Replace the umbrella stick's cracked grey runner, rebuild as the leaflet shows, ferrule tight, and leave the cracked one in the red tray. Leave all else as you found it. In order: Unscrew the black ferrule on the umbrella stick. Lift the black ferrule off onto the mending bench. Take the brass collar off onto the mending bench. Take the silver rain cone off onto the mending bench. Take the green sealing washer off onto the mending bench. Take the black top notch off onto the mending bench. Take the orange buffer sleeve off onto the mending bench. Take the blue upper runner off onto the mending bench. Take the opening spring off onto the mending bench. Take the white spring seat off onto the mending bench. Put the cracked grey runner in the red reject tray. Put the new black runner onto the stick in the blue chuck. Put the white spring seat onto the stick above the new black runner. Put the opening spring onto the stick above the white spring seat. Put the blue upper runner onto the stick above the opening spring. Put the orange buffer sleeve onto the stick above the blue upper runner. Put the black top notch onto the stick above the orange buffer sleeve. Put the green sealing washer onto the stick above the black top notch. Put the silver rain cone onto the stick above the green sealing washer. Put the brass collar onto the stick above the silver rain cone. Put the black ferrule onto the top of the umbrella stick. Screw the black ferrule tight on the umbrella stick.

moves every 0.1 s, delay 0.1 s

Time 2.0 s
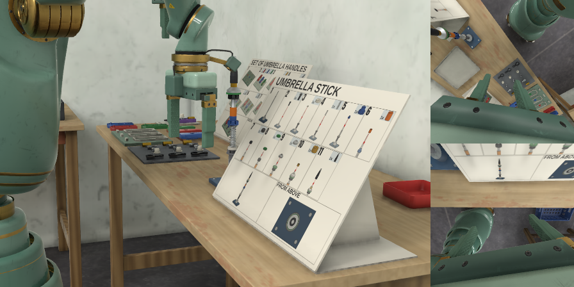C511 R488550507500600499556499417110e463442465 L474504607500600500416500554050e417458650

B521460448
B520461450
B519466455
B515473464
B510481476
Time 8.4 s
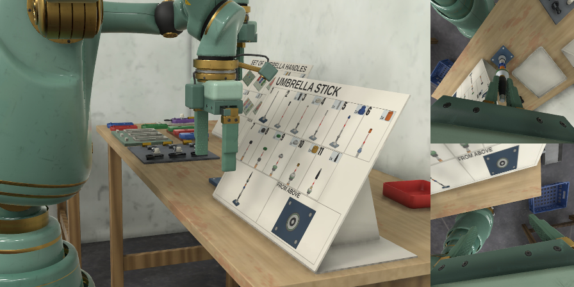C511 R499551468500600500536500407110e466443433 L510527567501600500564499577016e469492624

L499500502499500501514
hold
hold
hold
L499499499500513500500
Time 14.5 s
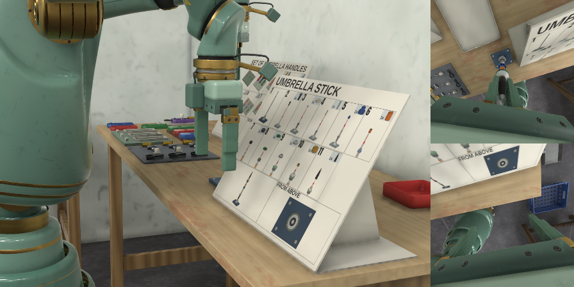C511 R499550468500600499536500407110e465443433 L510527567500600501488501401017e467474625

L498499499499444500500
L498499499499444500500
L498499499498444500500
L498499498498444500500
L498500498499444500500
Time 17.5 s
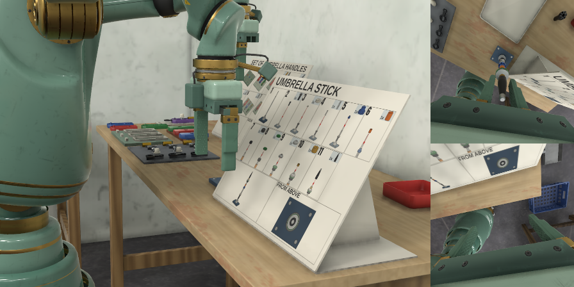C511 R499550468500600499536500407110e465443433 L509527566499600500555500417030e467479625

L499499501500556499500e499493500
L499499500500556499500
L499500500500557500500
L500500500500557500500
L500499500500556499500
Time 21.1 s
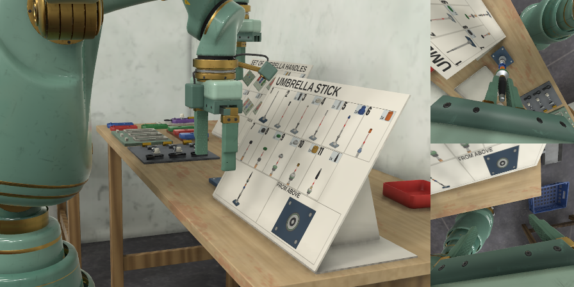C511 R499550468500600499536500407110e465443433 L510526567500600500408500539017e465468624

L499500500500444501500e502509501
L499500500499444501500
L498500500499444501500
L498500500499443501500
L498500500500443501500
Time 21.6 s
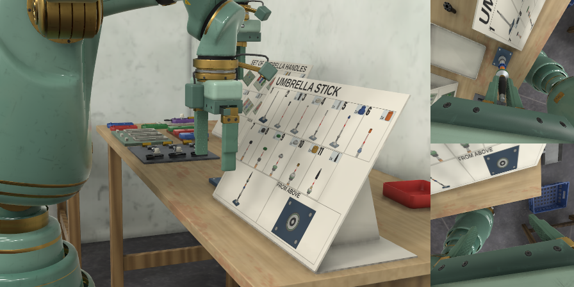C511 R499550468500600499536500407110e466442433 L510526567500600500419500442017e466472625

L498500500499444501500
L498500500499444501500
L498500500499444501500e503512500
L498500500499444501500
L498500500499444501500
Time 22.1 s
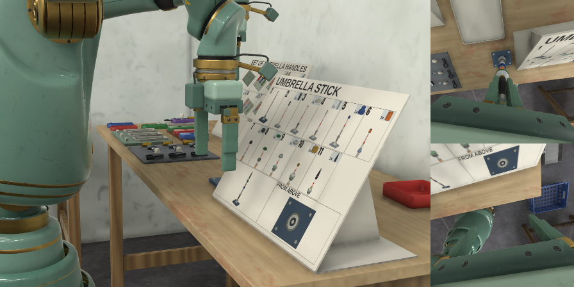C511 R499550468500600499536500407110e465443433 L510526567501600500509500400017e467475625

L498500500499444501500
L498500500499443501500
L498500500499443501500
L498500500499444501500e502515499
L498500499499444501500
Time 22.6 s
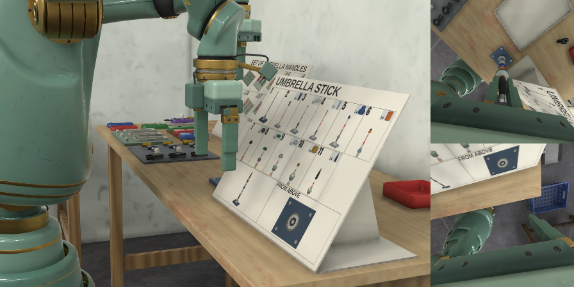C511 R499550468500600499536500407110e465442433 L510526567500600500590500457017e468480625

L498500499499444501500
L499500499499444501500
L499500500499444501500
L499500500499447501500
L499500500499466501500
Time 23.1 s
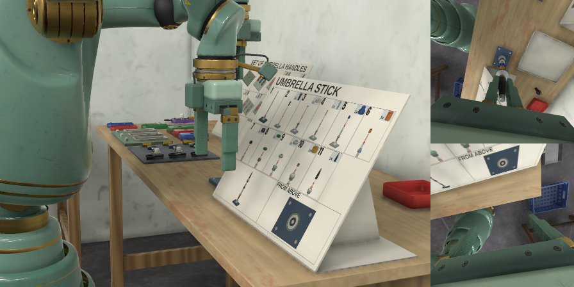C511 R499550468500600499536500407110e466442433 L510526567500600500589500546017e468487625

hold
hold
L499500500500500500500
hold
hold
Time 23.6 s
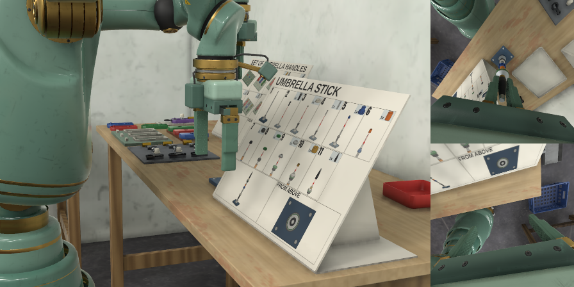C511 R499550468500600499536500407110e466442433 L509526567500600500564500577017e469489624

L499500500500500500513
hold
hold
hold
L500500500500504500500
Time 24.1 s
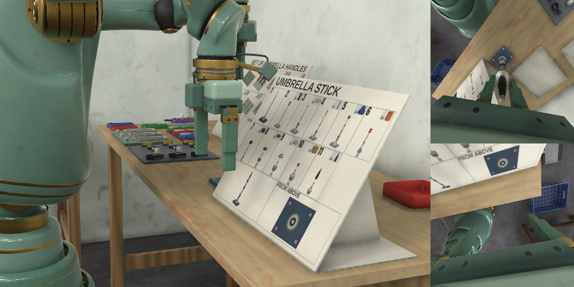C511 R499550468500600499536500407110e466442433 L509526567500600500563500577030e469489624

L500500500500523500500
L499499500500544500500
L499499500500554500500e499491503
L500499500500556499500
L500499500500556499500
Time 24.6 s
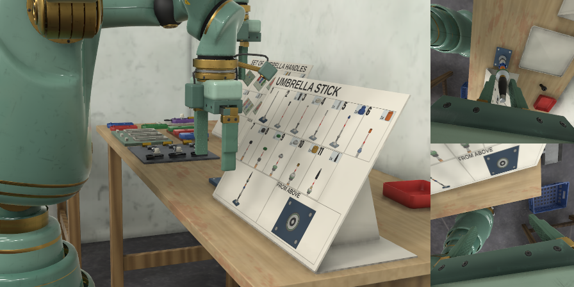C511 R499550468500600499536500407110e465443433 L509526567500600500594500535030e468486625

L499499500500556500500
L499499500500556500500
L500499500500556500500
L500499500500556499500
L499500499500556499500
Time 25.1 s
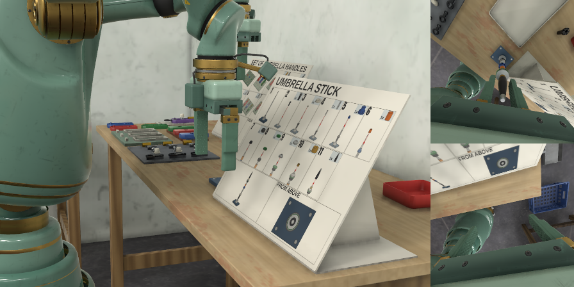C511 R499550468500600499536500407110e465443433 L509526567500600500571500430030e467479625

L499499500500556499500e499494500
L499499500500556500500
L500499500500556500500
L500500500500557499500
L500499500500557499500
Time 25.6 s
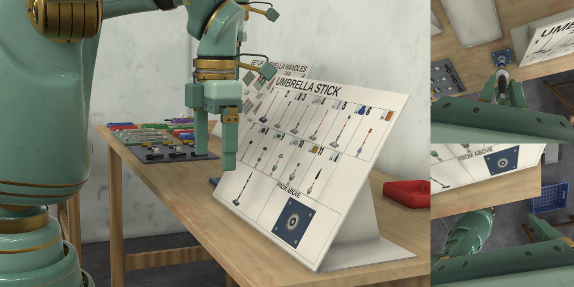C511 R499550468500600499536500407110e466442433 L509526567500600500476500403030e467475625

L499499500500556499500
L499499500500556500500
L500499500500556500500
L500500500500556500500
L499500500500556499500
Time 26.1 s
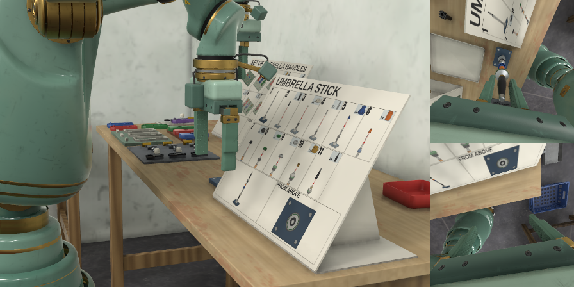C511 R499550468500600499536500407110e466442433 L509526567500600500404500471030e466470625

L499500500500556499500e499498501
L499499500500556500500
L500499500500556500500
L500499500500556499500
L499499500500556499500
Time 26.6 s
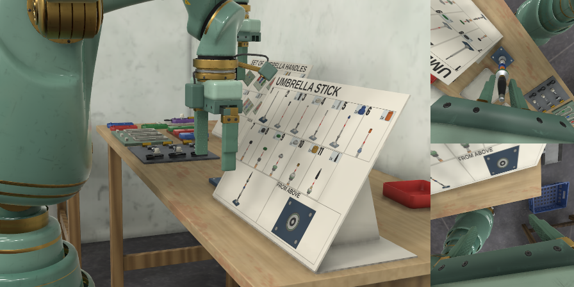C511 R499550468500600499536500407110e465442433 L509526567500600500426500567030e465467624

L499499500501557500500
L500500500501557500500
L500500500500552500500
L499499500500533500500
hold
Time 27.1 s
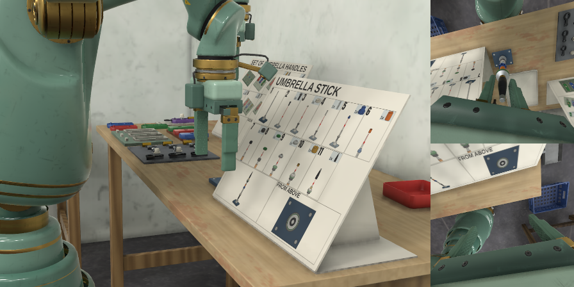C511 R499550468500600499536500407110e465442433 L509526567500600500514500599030e464465624

L499500500500502500500
hold
hold
L500499500500500500479
hold
hold
